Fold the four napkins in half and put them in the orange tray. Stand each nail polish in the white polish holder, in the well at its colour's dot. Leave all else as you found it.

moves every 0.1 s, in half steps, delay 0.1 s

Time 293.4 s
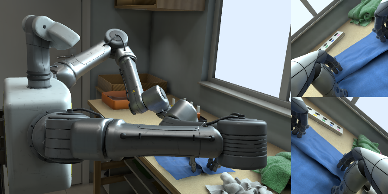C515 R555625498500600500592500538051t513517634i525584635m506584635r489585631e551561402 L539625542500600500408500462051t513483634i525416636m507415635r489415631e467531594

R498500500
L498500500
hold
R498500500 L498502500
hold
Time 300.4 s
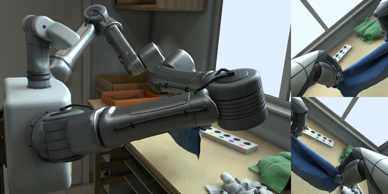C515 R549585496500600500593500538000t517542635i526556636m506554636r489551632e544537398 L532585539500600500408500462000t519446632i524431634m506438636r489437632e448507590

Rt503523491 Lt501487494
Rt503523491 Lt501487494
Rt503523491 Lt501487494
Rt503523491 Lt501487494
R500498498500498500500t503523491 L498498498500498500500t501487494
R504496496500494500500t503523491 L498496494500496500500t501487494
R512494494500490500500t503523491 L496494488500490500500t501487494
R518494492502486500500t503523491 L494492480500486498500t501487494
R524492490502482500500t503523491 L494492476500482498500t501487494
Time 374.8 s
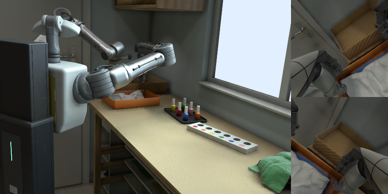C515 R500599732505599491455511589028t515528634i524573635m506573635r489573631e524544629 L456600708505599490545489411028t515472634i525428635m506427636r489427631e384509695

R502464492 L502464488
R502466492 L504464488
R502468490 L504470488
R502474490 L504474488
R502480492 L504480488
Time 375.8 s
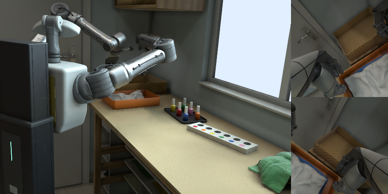C515 R501587730505599491455511589028t515528634i524573635m506573635r489573631e525539626 L458588704505599491545489411028t515472634i525428635m506427636r489427631e383504690

R506498488500504500500r500501500
R514496476502510500500t500499500i500501500m500501500
R522494462502518500500e526486460
R530494454502524500500r500501500e528478450
R534494446502528502500t500499500i500501500m500501500r500501500
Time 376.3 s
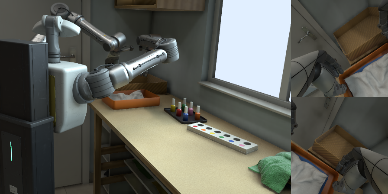C515 R504587725504600491463510592030t515528634i524574635m506574636r489574631e530536618 L458588704505599490545489411028t515472634i525428635m506427636r489427631e383504690

R538494440504530502500t500499500r500502500
R540496438504530500500t500498500i500501500m500502500
R540498436502530500500
R540498438502532500500t500498500i500502500r500501500
R540498438502532502500m500501500r500501500e520488436
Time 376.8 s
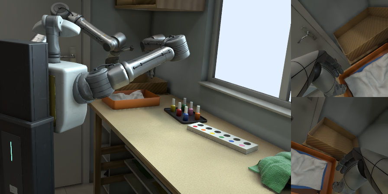C515 R515587709501600493489507599033t514526634i524575635m506576636r488576631e538532599 L458588704505599491545489411028t515472634i525428635m506427636r489427631e383504690

R538498438502532500500
R538498438502530500500
R538500440502530498500
R538500440502532498500
R538502440502532498500
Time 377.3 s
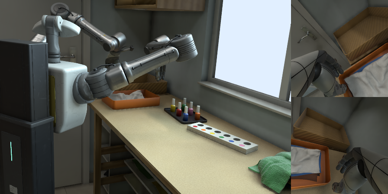C515 R524587695500600496514504599035t514525634i524577635m506576636r488577631e542531585 L458588704505599491545489411028t515472634i525428635m506427636r489427631e383504690

R538504438502532500500
R538506438502530500500e506502448
R536508438500530498500
R536508440500532498500
R536508440500532498500
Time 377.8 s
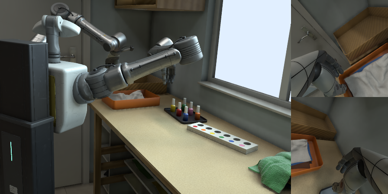C515 R535588680499600499542502591035t514525634i524577635m506576636r488577631e544531569 L458588704505599491545489411028t515472634i525428635m506427636r489427631e383504690

R536510440502532500500
R536510438502530500500
R538516434500532498500
R537522432498532498500
R534530438498532500500
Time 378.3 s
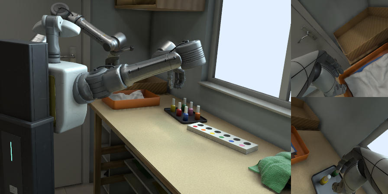C515 R546592662500600500568500573035t514525634i524577635m506576636r488577631e545536553 L458588704505599491545489411028t515472634i525428635m506427636r489427631e383504690

R526534446500528500500
R516540462500520500500
R506540480e502506496
R500536492498502500500
R498526496
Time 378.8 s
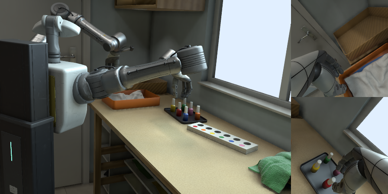C515 R551602652500600500580500560035t514525634i524577635m506576636r488577631e545538548 L458588704505599491545489411028t515472634i525428635m506427636r489427631e383504690

R498516498
hold
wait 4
R498496500
hold
R498496500
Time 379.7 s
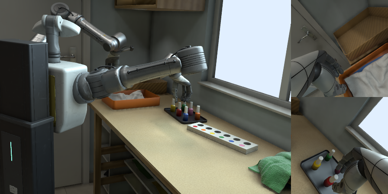C515 R551605652500600500580501560035t514525634i524577635m506576636r488577631e545539548 L458588704505599491545489411028t515472634i525428635m506427636r489427631e383504690

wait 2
R498502500
R498508500
R498516498
R496520498
R496522500
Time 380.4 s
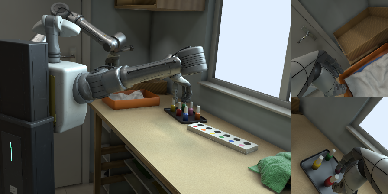C515 R551607652500600500580501560035t514525634i524577635m506576636r488577631e546539549 L458588704505599491545489411028t515472634i525428635m506427636r489427631e383504690

R496520500
R498516498
R498510498
hold
hold
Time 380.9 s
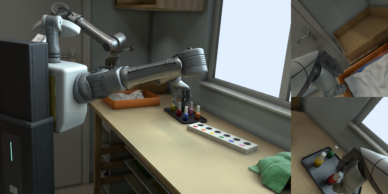C515 R551612652500600500580500561035t514525634i524577635m506576636r488577631e546541549 L458588704505599491545489411028t515472634i525428635m506427636r489427631e383504690

hold
Rt501504500i500496500m500496500r500497500
Rt501506500i500495500m500495500r500495500
Ri500495500m500495500
Rt501504500i500495500m500494500r500495500
Rt501504500i500495500m500494500r500495500
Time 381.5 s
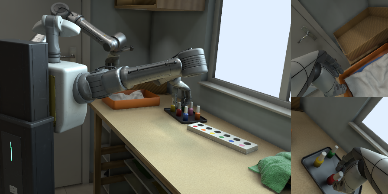C515 R551612652500600500580501560026t515530634i524572635m506572636r488573631e546541549 L458588704505599491545489411028t515472634i525428635m506427636r489427631e383504690

Ri500495500m500494500
Rt501504500i500495500m500494500r500495500
Rt501504500i500495500m500494500r500495500
Rt501504500i500495500m500494500r500495500
Rt501504500i500494500m500497500r500495500
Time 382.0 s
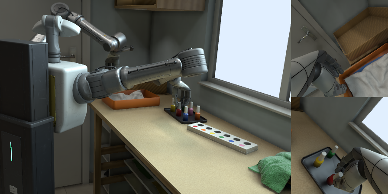C515 R551612652500600500580501560011t516535634i525564636m506562636r489565631e546541549 L458588704505599491545489411028t515472634i525428635m506427636r489427631e383504690

Rt500501500i500498500r500495500
Rt501506498i500497498m500498498r500493500
Rt501511497i499496498m500496498r500495500
Rt501511497
Rt501510497i499495498
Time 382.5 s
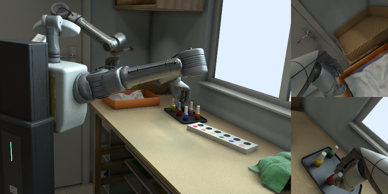C515 R551612652500600500580501560009t516537634i525562635m506561636r489556631e546541549 L458588704505599491545489411028t515472634i525428635m506427636r489427631e383504690

Rt501508497i499494498
Rt501508498m500495498
Rt500508498
hold
Rt501509497m500496498
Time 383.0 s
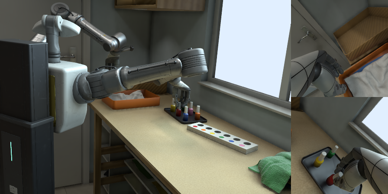C515 R551612652500600500580501560008t516537634i525562635m506561636r489556631e546541549 L458588704505599491545489411028t515472634i525428635m506427636r489427631e383504690

hold
R498490500
R498480500
R498464500
R498448498
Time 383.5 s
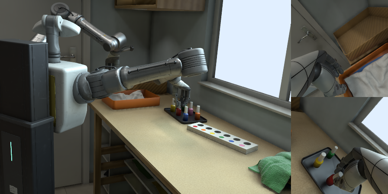C515 R551610652500600500580501560008t516537634i525562635m506561636r489556631e546540549 L458588704505599491545489411028t515472634i525428635m506427636r489427631e383504690

R498434496
R500428488
R508428478
R514436462t501510497
R520452448t501511497i499493498m500495498
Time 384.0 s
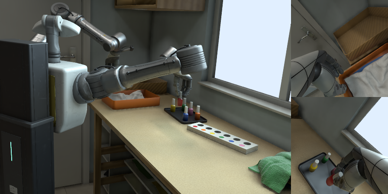C515 R553594649500600500580500560008t516537634i525562635m506561636r489556631e543537542 L458588704505599491545489411028t515472634i525428635m506427636r489427631e383504690

R524468438t501513497
R525484432t501513497
R527492430t501512496
R527498430t500508497i499495498m500495498
R527498428t500508498
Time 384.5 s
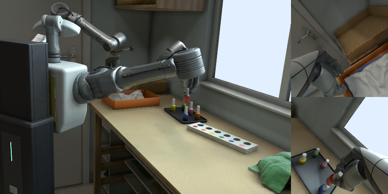C515 R560588632500600500580500560008t516538634i525562636m506561636r489556631e538541524 L458588704505599491545489411028t515472634i525428635m506427636r489427631e383504690

R527498430t500509498i499494498
R527498430t500509497i499495498m500496498
R527504432t500509497e472524446
R525516432e472528450
R524530440
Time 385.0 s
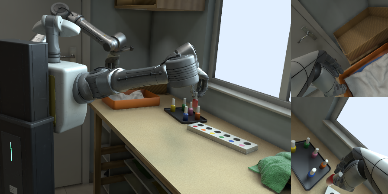C515 R567589614500600500580500561008t516537634i525562635m506561636r489556631e530546509 L458588704505599491545489411028t515472634i525428635m506427636r489427631e383504690

R520544450t500510497
R512550464t501510497
R506550478t500509497
R502542490500502498500t500509497
R500534496t500508498
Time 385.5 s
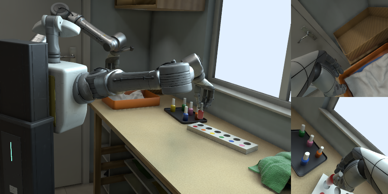C515 R572600605500600500580501561008t516537634i525562635m506561636r489556631e525548503 L458588704505599491545489411028t515472634i525428635m506427636r489427631e383504690

R498522498t500509498
R496508498
hold
hold
hold
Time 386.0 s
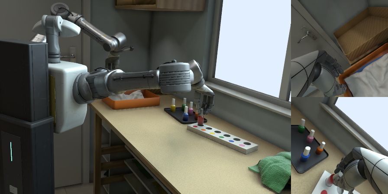C515 R572606604500600500580500560008t516537634i525562635m506561636r489556631e525548503 L458588704505599491545489411028t515472634i525428635m506427636r489427631e383504690

R498498500
R500500498
R500502498
R500502498
R498504498
R498508498
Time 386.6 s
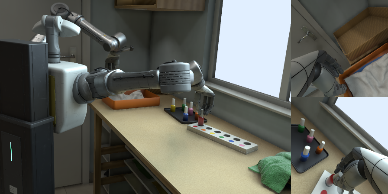C515 R572607604500600500580500560008t516537634i525562635m506561636r489556631e525548503 L458588704505599491545489411028t515472634i525428635m506427636r489427631e383504690

R498508500
R498508500
R496508500
R496508500
R498508500
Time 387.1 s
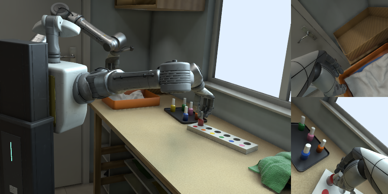C515 R572610604500600500580500560008t516537634i525562635m506561636r489556631e525548503 L458588704505599491545489411028t515472634i525428635m506427636r489427631e383504690

R498510498
R498508498
hold
Rt501510497
Rt501511497i499494498m500495498
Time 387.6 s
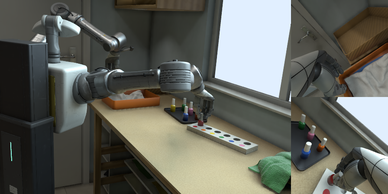C515 R572611604500600500580500560008t516537634i525562635m507561636r489556631e525548504 L458588704505599491545489411028t515472634i525428635m506427636r489427631e383504690

Rt501512496
Rt500506498i500497499m500497499
Rt500499500i499500500m499500500
Ri500501500m500501500r500501500
Rt500499500
Ri500501500m500502500r500502500
Rt500499500i500502500m500502500r500502500
Rt499495500i500506500m500506500r500506500
Rt499492500i500509500m500510500r500510500
Rt498490500i500510500m500512500r500515500
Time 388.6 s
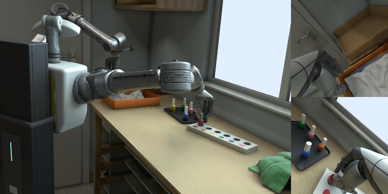C515 R572612604500600500580500560017t516533634i525567635m506566636r489560631e525548504 L458588704505599491545489411028t515472634i525428635m506427636r489427631e383504690

Ri500508500r500511500
Rt499497500r500510500
hold
hold
hold
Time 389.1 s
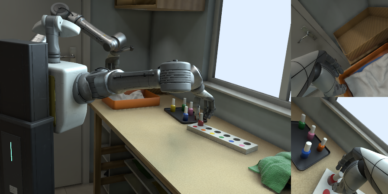C515 R572612604500600500580500560035t514525634i525577635m506576636r488577631e525548504 L458588704505599491545489411028t515472634i525428635m506427636r489427631e383504690

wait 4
R496486500
R496474500
R496460500e500504498
R498454504e504506502
R500450520
